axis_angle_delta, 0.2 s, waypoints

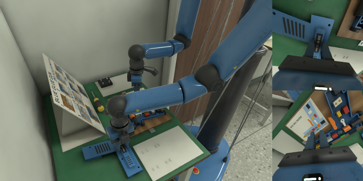R 403 -110 863, 0 0 -100, 39 92 0, 18. L 566 129 808, 0 0 -100, -99 -11 0, 25. Base. Camera 660 542 1432, -28 -73 -62, -93 37 -1

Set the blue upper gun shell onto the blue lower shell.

right position: 2.9 -4.6 0.0; rotation: -0.02 -0.04 -1.00 12.5
left position: 0.0 0.0 0.0; rotation: -0.02 -1.00 0.00 0.1; gripper: 1.2
base: 0.0 0.0 0.0
